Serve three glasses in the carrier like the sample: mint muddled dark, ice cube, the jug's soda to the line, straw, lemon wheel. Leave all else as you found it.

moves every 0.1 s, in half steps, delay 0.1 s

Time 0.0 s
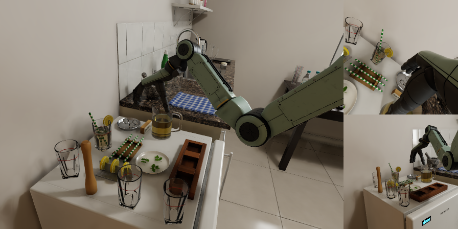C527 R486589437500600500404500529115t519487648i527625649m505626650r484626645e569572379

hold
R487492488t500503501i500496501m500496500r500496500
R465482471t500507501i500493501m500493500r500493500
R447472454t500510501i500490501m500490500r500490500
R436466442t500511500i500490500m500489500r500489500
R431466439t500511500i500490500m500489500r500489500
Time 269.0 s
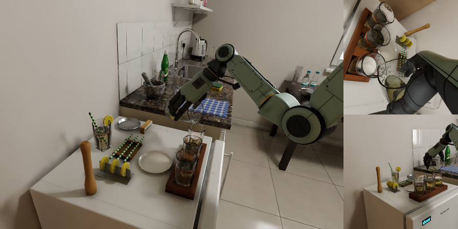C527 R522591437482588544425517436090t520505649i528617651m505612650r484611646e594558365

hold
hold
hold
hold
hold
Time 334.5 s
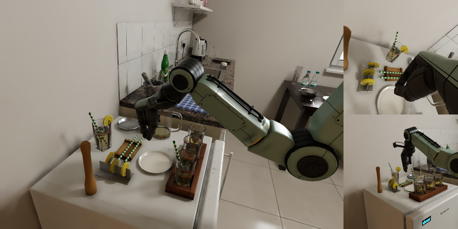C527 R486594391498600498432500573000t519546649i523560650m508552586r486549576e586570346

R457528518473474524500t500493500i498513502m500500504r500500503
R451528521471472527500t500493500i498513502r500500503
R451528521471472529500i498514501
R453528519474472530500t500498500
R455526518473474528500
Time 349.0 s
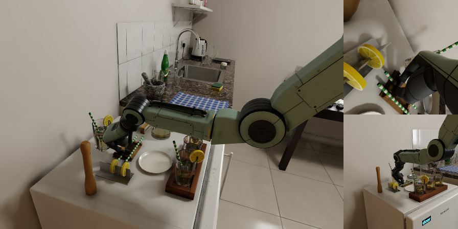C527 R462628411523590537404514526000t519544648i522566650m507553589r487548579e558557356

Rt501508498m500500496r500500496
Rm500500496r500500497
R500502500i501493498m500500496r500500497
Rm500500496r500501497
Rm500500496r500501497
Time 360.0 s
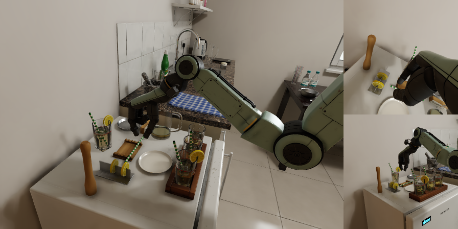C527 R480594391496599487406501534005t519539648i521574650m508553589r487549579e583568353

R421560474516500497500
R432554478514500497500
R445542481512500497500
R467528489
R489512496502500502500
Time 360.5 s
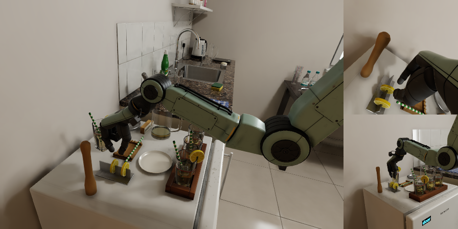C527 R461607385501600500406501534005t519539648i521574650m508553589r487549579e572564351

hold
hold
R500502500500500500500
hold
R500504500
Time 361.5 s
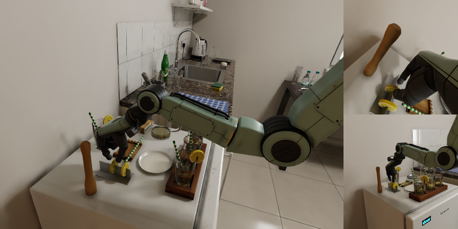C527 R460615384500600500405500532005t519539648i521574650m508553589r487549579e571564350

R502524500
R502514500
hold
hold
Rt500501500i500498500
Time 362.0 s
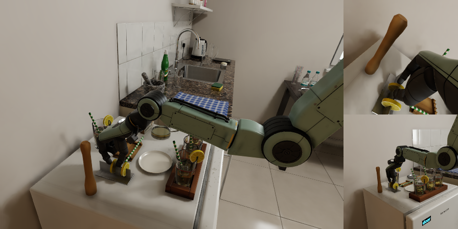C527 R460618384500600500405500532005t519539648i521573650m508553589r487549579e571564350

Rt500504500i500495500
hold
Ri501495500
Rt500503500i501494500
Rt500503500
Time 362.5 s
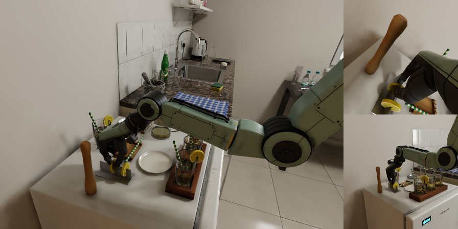C527 R460618384500600500405500532000t519543648i522569650m508553589r487549579e572564350

Ri501494500
Rt500502499i500496498
Rt501506498i501493497m500500497r500500497
Rm500499496
Rt501508498i501493498r500500496
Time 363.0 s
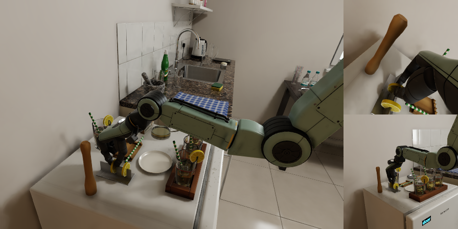C527 R460618384500600500405500532000t519543648i522565650m508553588r487549578e572564350

Rt501507498m500500496r500500497
Rm500500496r500500497
Rm500500496r500500497
Rm500500496r500501497
hold
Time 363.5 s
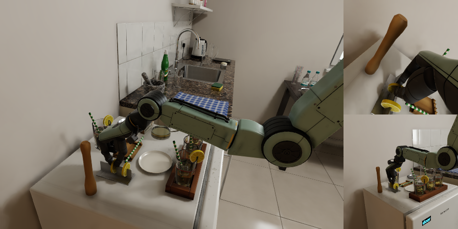C527 R460618384500600500405500532000t519544648i522565650m508552582r487549573e572564350

Rm500500496r500501497
hold
hold
Rm500501499r500501498
R500500500
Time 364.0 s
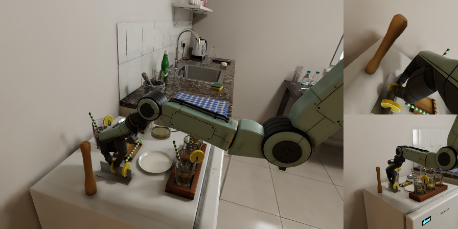C527 R460618383500600500405500532000t519544648i522565650m508552577r487550570e572564350

R500492500
R500482500
R500468500
R500460500
R502456502500498500500
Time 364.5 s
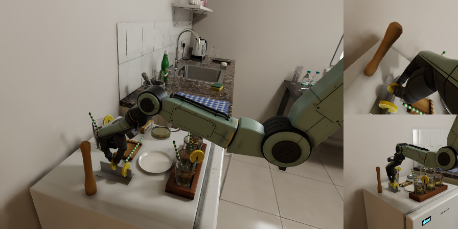C527 R460613383500600500405500532000t519544648i522565650m508553577r487551568e571564350

R511458504
R536462513500492498500
R564464523500486498500
R583464531498484500500
R589464534498482500500
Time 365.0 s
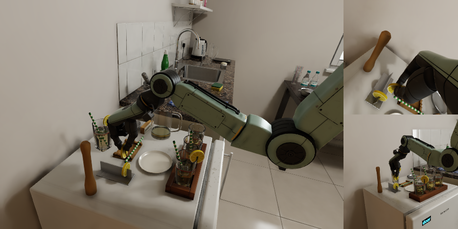C527 R470602387500600500403500525000t519544648i522565650m508553577r487551568e576566351

R592466535500480498500
R591468533500480498500
R591470533500480498500
R594472535500480498500
R594474537500480498500
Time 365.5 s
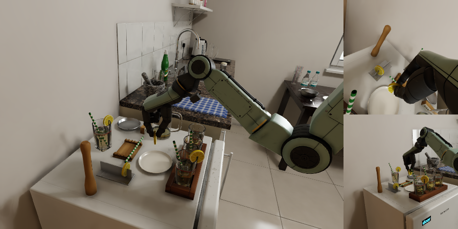C527 R495593396499600500400499507000t519544648i522565650m508553577r487551568e589570352

R596476534499480496500
R594476535499482496500
R587480534500482498500
R572498527500484498500
R551512518500490498500
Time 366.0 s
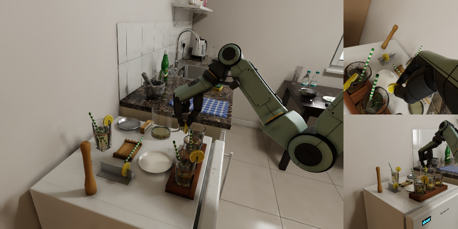C527 R520587405499600501401499489000t519544648i522565650m508553577r487551568e596571354

R524512509
R507504503500498498500
hold
R498500500500500498500
R498502502498500498500
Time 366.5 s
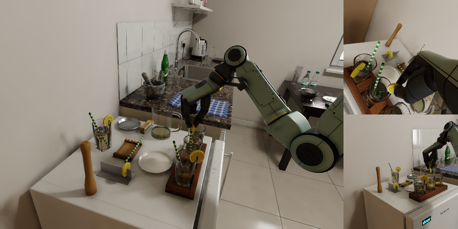C527 R525589407500600500401500485000t519544648i522565650m508553577r487551568e598571354

R499506504489500498500
R499512506483500498500
R499518504
R500520502
R502520498
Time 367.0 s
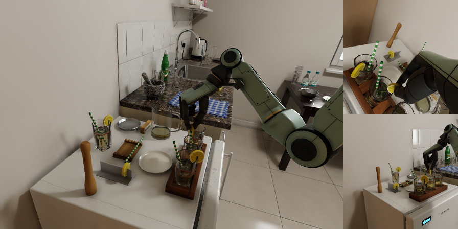C527 R524592408501600492401500485000t519544648i522565650m508553577r487551568e597570357

R502520498
R500520500
R498520502
R500514500
hold
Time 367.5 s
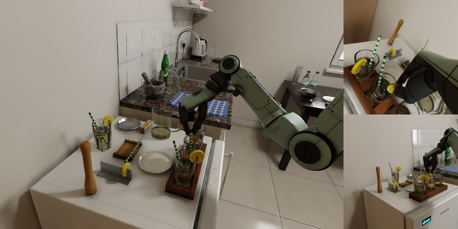C527 R525597408501600492401500485000t519544648i522565650m508553577r487551568e598571355

hold
R500500500
Rt501505499i500496499
Rt500501500i500499500
Rt500499500i500501500
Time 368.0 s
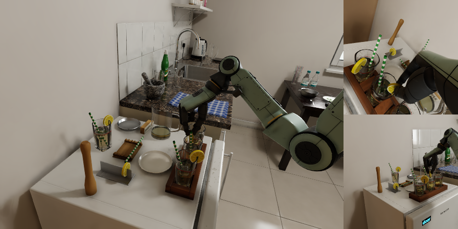C527 R525597408501600492401500485000t519544648i522565651m508553577r487551568e598571355

hold
Rt500499500i500501500
Ri500501500
Rt500497500i499504500
Rt500496499i499505499
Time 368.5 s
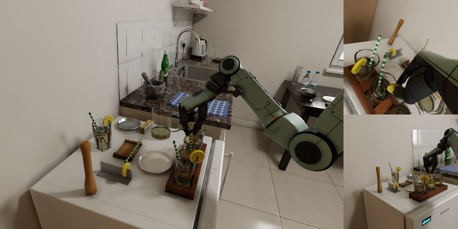C527 R525597408501600492401500485000t519542649i522566650m508553577r487551568e598571355

Ri499506499
Rt500499500m500500501r500500501
Rt501501501i500503501m500499506r500498505
Ri500501501m500499505r500499506
Rm500497506r500499507
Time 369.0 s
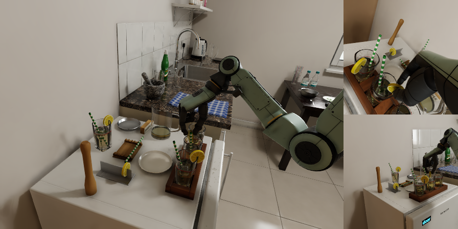C527 R525597408501600492401500485005t519539649i521573650m508552580r487550571e598571355

Rt500501500m500498504r500499506
R500494500m500499504
R500476500
R496458501m500501502r500500501
R482456500503504497500m499501502r500500501
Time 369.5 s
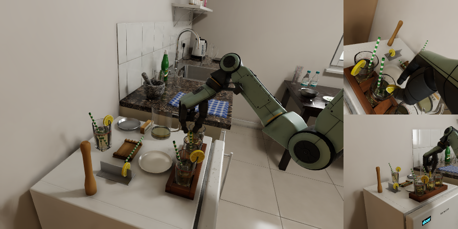C527 R525594408501600492401500486003t519540649i521573650m508551586r487548578e598570356

R463470500509506494500
R438502499515510493500m500501502r500500501
R418530500521514491500m500501502
R412542501525516491500
R412546501525516491500
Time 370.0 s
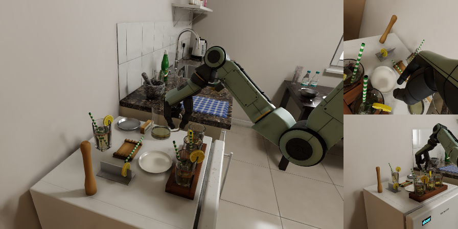C527 R510593408508600504400508495003t519540649i521573650m508552589r487548579e591569357

R414548500525514491500
R414548500525514491500
R414550500523514493500
R416552500523514493500
R418554500523514493500
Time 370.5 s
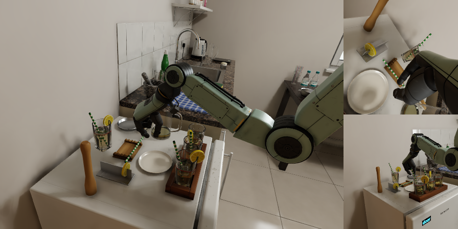C527 R486606409520595523402518512004t519540649i521573650m508552589r487548579e579566356

R422552501523512493500
R434542500519510494500
R453532500514506497500
R478518501
R496506501502500502500
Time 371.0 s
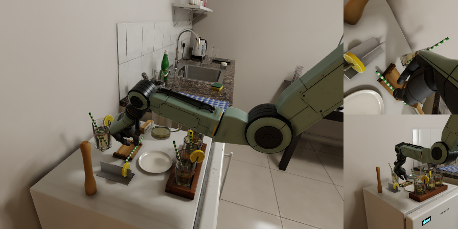C527 R470617410530589536406522524004t519540649i521573650m508552589r487548579e563559355

hold
hold
R502518500
R502534502
R504536501
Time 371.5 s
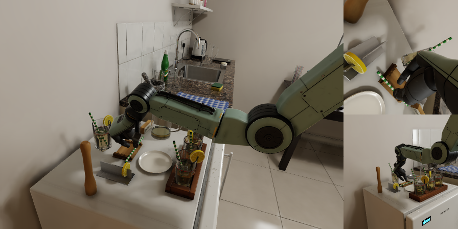C527 R470620410529589536405521525004t519540649i521573650m508552589r487548579e563559355

R502530502
R502528500
R500524500
R500514500
hold
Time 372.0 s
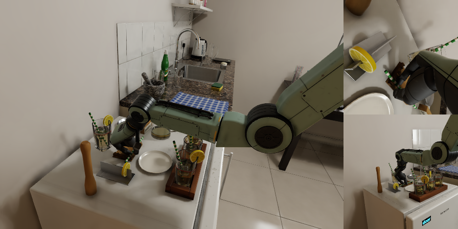C527 R470627410529589536405521525003t519540649i521571650m508552589r487548579e563559355

hold
Rt500504500i500497500
Rt500505500i500496500
Rt500505500i500495500
Rt500505500i501495500
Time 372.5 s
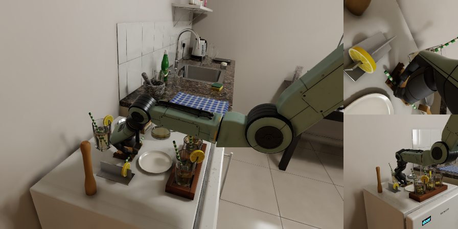C527 R470628410529589536405520525000t520543649i522569650m508552589r487548579e563559355

Rt500500499
Rt501504499i501496499m500500499
Rt501507497i501493497m500500496r500500497
Rt501509497r500500496
Rt501509498i501493498m500500496
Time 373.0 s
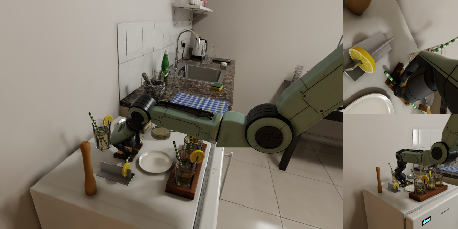C527 R470628410529589536405521525000t519545648i522566650m508552587r487549578e563559355

Ri501493498m500500496r500500497
Rm500500496r500500497
Rm500500496r500500497
Rm500500496r500501497
Rr500501497
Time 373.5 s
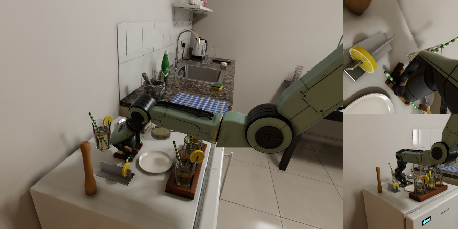C527 R470628410529589536405521525000t519545649i522566650m508553581r487549573e563559355

Rm500500497r500501497
Rm500501497r500501497
R500492500
R500472500
R504450501498500500500t501505498i501495498r500501499
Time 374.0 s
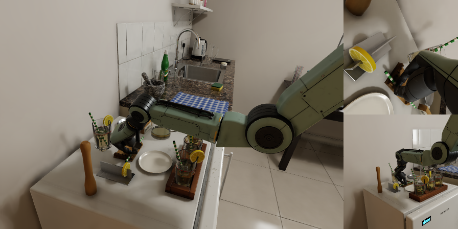C527 R470626410529589536405521525000t519545649i522567650m508554577r487550569e563559355

R513434501495502503500t501504499i501496499m500500502r500500501
R527426502485506507500m500499503r500500503
R548426506474510514500m500499504r500499503
R563424507465514520500t501506498i500494498m500500502
R571422507462516521500t501507498i500493498
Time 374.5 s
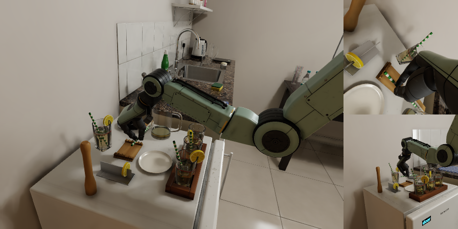C527 R478608410522595522405516527000t519545649i522567651m508553580r487550571e569562356

R575420508460516521500m500501498r500501499
R575420508458516522500t501508498i501492497m500500497r500501498
R575424508458516522500m500500497r500501497
R578430510456516522500m500500498
R579436507456516522500m500501498r500501498
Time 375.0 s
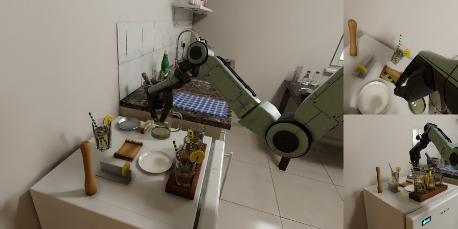C527 R497586411500599483407507537000t519545649i522566650m508553577r487551569e582566361

R577440508458516522500
R577448506458516522500
R577460506456516524500
R575470506458514524500
R569482505462512521500
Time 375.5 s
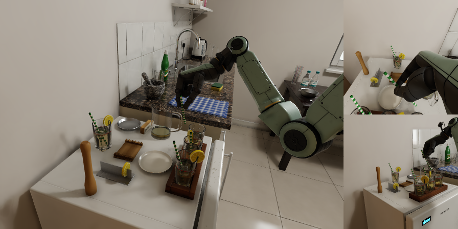C527 R517571411474582449413503549000t519545649i522567650m508555576r486552567e595568363

R554490503468510515500
R529496500481506508500
R508500500
Rt502506498i501495498
Rt502504499i501497499m500499502r500499502
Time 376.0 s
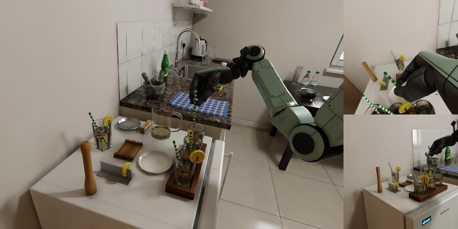C527 R526568411463568437416503553000t519545649i522567650m508555576r486552567e601570361

R500504502498500500500m500499504r500498503
R501520506495500505500t501503499i500496499m500499504r500498504
R502536510493500508500m500499504r500499503
R505546511495500505500
R507548513
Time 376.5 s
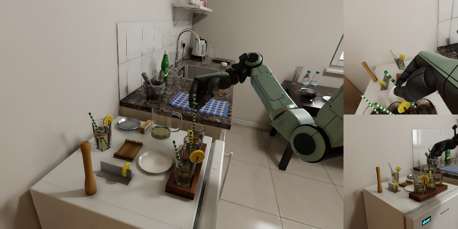C527 R527574412461564434415502553000t520545649i522567650m508553581r487550572e602570361

R506542511t501506498i501494498
R506536511i501493498m500500499r500500499
R506534511t501507498m500501498r500501498
R506534509t501505499i501495499m500501497
R506534509t501504499i500496499m500500499r500501500
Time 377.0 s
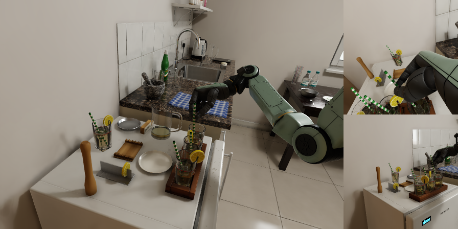C527 R528585415460564434415502553000t520545648i522567650m508553580r487550571e603570360

R506536509m500499501r500499501
R506536509m500499502r500499502
R506534509m500500502
R506532511
R504528509
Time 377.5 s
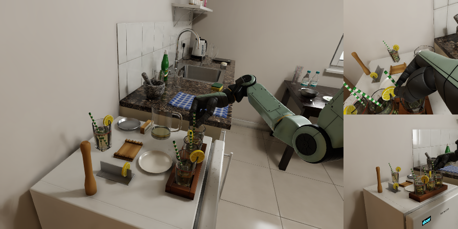C527 R530595418460564434415502553000t520545649i522567651m508553581r487550572e604570360

R503516503
hold
hold
hold
hold
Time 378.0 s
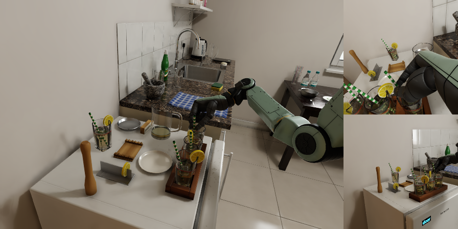C527 R531598419460564434415502553000t520545649i522567651m508553582r487550572e604570361

hold
hold
hold
Rt500502499i500498499
Rt500501500i500499500
